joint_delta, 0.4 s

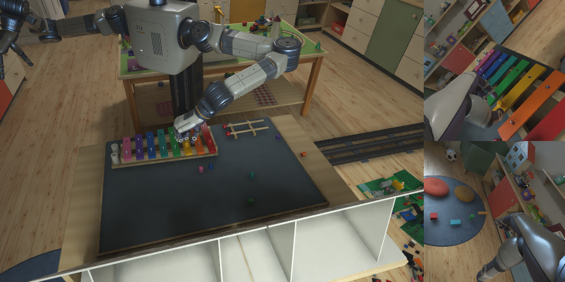R joints 69 62 -39 113 -113 96 -142, 536 -321 251, 0 0 -100, 100 0 0, 96, tips 15 -12 123, 21 106 124, 4 106 125, -13 107 122, -28 104 102. L joints 44 91 -51 114 117 -55 -50, 423 352 92, 2 -3 -100, -46 89 -3, 14, tips 15 -27 124, 16 -67 126, 6 -44 72, -10 -40 65, -21 -39 58. Torso joints 597. Base. Camera 1007 771 720, -66 -36 -66, -48 88 0

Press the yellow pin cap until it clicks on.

R500500500499500500500500 L495539488488564510432500t500500500i501500500m500500502r500500500l500500501 B500500500
